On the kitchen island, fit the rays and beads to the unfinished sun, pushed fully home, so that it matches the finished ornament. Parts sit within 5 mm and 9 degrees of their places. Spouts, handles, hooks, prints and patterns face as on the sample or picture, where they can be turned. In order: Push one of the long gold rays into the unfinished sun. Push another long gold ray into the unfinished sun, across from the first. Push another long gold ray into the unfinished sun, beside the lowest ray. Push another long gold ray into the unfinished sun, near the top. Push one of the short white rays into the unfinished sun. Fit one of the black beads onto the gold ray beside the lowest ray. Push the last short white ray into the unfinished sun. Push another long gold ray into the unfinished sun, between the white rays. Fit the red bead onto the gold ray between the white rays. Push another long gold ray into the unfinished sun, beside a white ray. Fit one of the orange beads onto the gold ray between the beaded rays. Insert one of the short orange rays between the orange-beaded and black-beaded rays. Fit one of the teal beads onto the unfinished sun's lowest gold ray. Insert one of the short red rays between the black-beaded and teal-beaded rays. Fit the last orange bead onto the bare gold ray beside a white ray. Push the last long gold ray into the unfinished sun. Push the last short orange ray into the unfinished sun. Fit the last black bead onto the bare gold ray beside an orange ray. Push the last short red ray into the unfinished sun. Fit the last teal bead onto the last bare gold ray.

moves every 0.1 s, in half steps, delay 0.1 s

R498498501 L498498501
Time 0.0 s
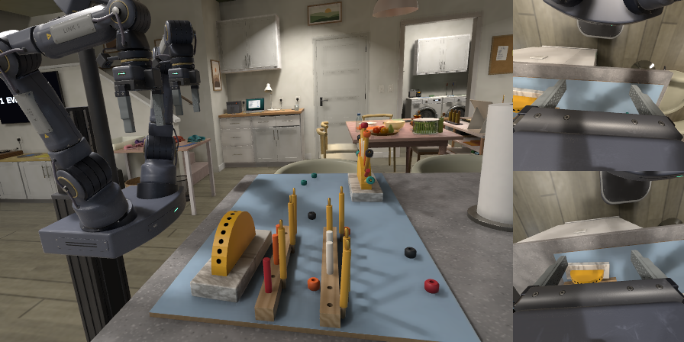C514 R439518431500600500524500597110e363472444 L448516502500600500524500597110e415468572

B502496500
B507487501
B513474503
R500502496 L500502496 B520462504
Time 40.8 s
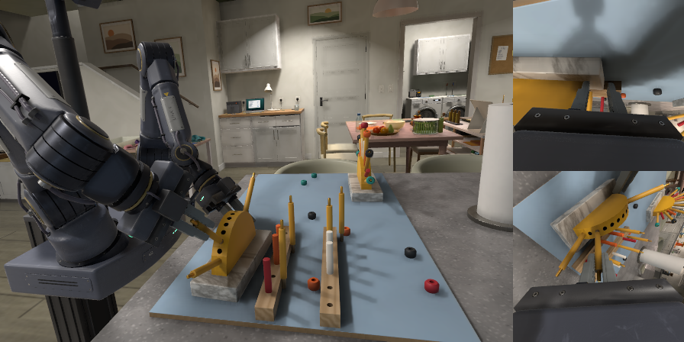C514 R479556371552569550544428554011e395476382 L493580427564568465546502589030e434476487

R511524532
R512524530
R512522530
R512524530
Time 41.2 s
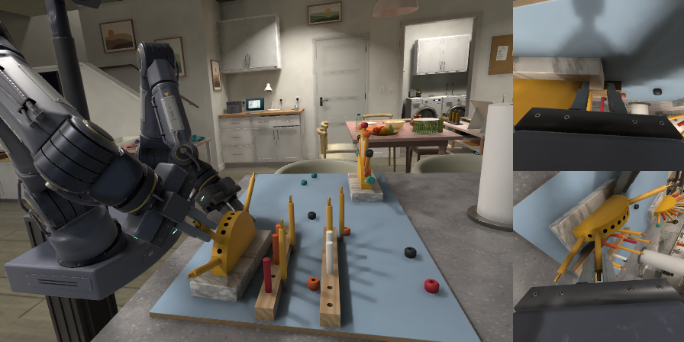C514 R479557373552569550544428554011e395476382 L493580427564568465546502589030e434476487

R513526532
R505500502500500500500
R504500503501498502500
R504500505
hold
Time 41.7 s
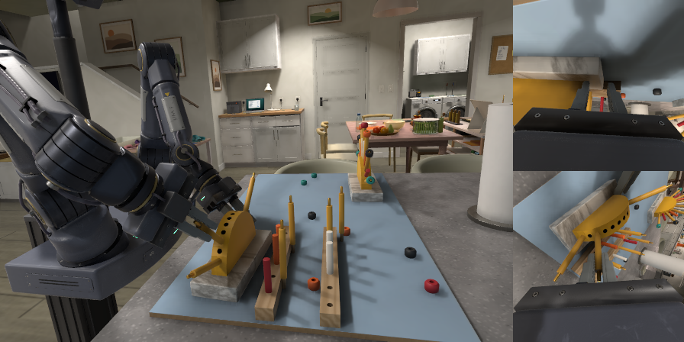C514 R480557373551570550544429554011e396476382 L493580427564568465546502589030e434476487

hold
hold
R501496502
R499494498
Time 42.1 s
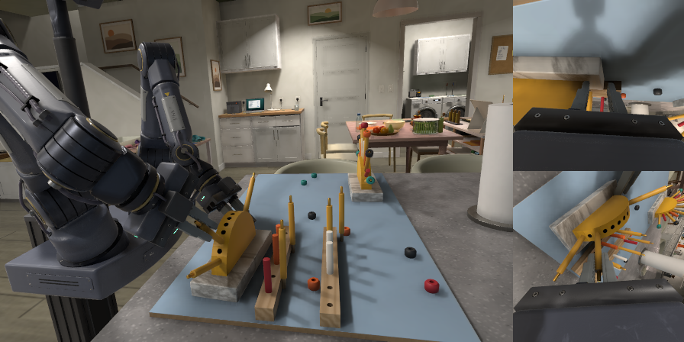C514 R480557373550570550544429555011e396476382 L493580427564568465546502589030e434476487

hold
R499492498
hold
hold
R501500502500500500500
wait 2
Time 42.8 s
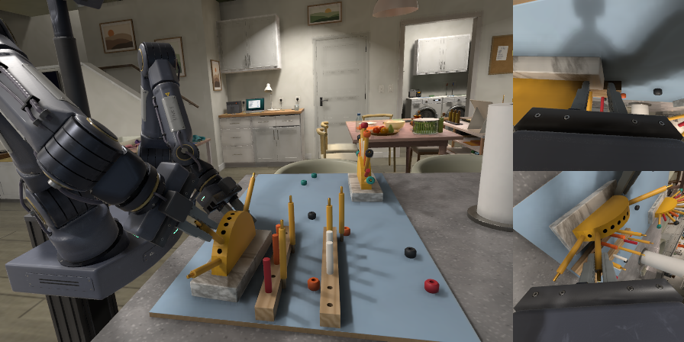C514 R480557373550570550544429555011e396476382 L493580426564568465546502589030e434476487

hold
R500498500500500500519
R498494496502500499500
hold
R498492496
hold
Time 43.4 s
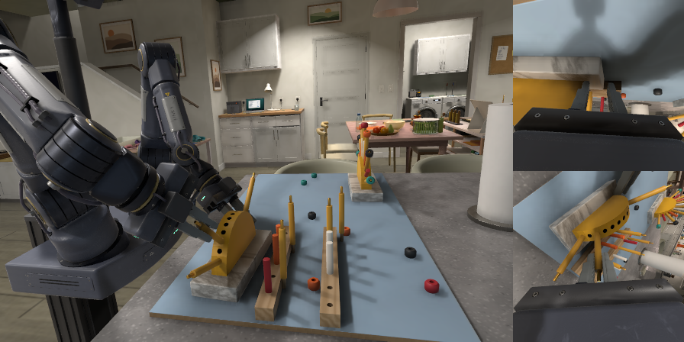C514 R480557372551570551544428554019e396476382 L493580427564568465546502589030e434476487

hold
hold
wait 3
R498496496
R493484486
